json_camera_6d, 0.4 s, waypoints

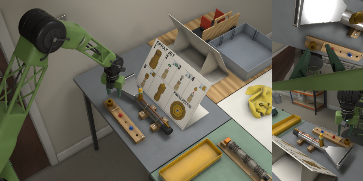R -115 22 1704, 1 66 76, 93 27 -24, 48. Base. Camera 2232, 0 -65 -76
{"arm": {"position": [-0.115, 0.022, 1.704], "rotation": [0.365, -0.705, 0.608, 0.931, 0.271, -0.245], "gripper": 0.048}, "base": [0.000, 0.000, 0.000]}

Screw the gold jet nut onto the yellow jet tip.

{"arm": {"position": [-0.143, 0.046, 1.729], "rotation": [0.271, -0.727, 0.631, 0.963, 0.203, -0.179], "gripper": 0.048}, "base": [0.000, 0.000, 0.000]}
